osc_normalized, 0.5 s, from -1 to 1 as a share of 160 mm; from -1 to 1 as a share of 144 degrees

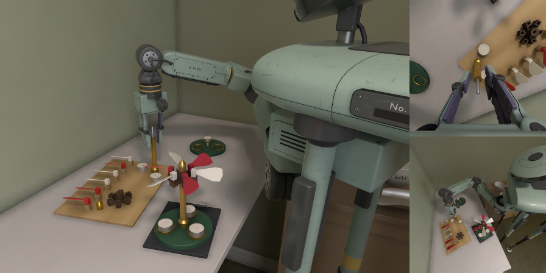R 658 100 986, 0 1 -100, 9 100 1, 31. Base. Camera -108 551 1362, 70 -60 -39, -65 -76 1

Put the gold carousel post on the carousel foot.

[-0.001, -0.002, -0.080, 0.000, 0.000, 0.000, 0.49, 0.000, 0.000, 0.000]
